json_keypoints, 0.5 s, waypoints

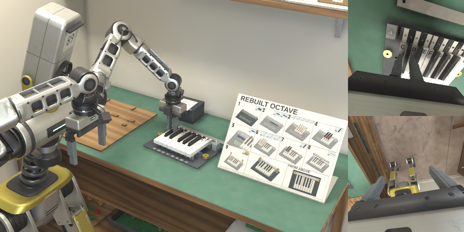R 322 -112 341, 0 0 -100, 0 -100 0, 110. L 192 562 66, 0 0 -100, 99 -10 0, 18. Base. Camera 1098 -967 1033, -45 77 -46, 86 52 2
{"right": {"points": [322.3, -112.6, 461.2, 322.3, -47.3, 341.3, 322.3, -177.3, 341.0]}, "left": {"points": [191.9, 561.4, 185.5, 210.6, 559.9, 65.5, 173.1, 563.8, 65.5]}, "base": [0.0, 0.0, 0.000]}

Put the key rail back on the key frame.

{"right": {"points": [322.3, -112.8, 461.1, 322.3, -47.5, 341.3, 322.3, -177.5, 341.0]}, "left": {"points": [216.7, 598.9, 214.2, 233.3, 605.9, 94.1, 198.4, 592.0, 94.3]}}
